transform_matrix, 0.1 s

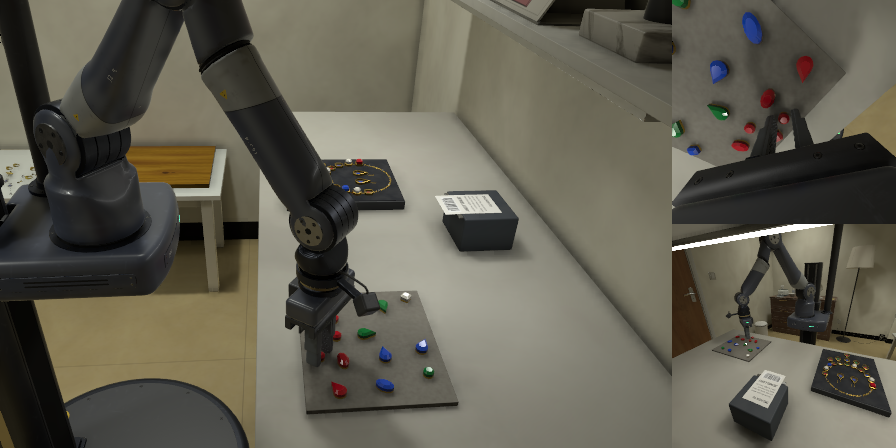R 413 -264 846, 0 -1 -100, -60 -80 0, 23. Base. Camera 335 -870 1428, 13 85 -51, 99 -12 4
matrix: 0.799 -0.601 0.005 0.413 -0.601 -0.799 -0.006 -0.264 0.007 0.002 -1.000 0.846; gripper: 0.023
base: 0.000 0.000 0.000

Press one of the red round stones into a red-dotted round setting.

matrix: 0.799 -0.601 0.005 0.413 -0.601 -0.799 -0.006 -0.264 0.008 0.002 -1.000 0.846; gripper: 0.000
